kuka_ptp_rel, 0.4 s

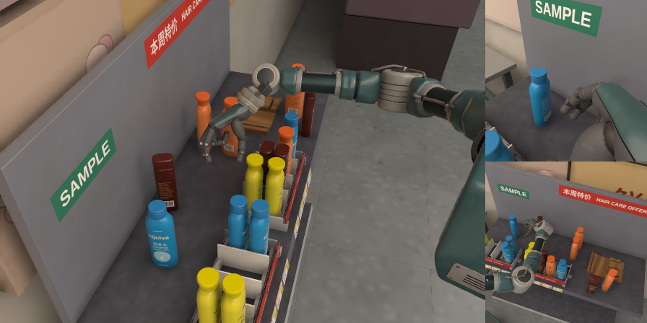R joints 64 38 -66 67 112 -57 -17, 631 -79 251, -30 47 -83, 78 62 7, 60, tips 15 9 124, 24 85 125, 6 85 125, -10 40 66, -21 39 59. Torso joints 880. Base. Camera 119 600 975, 42 -63 -65, -83 -56 1

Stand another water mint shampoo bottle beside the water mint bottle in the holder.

PTP_REL {A1 3.25, A2 -0.69, A3 -12.25, A4 11.15, A5 -21.64, A6 24.89, A7 45.07}
GRIP(60.8)
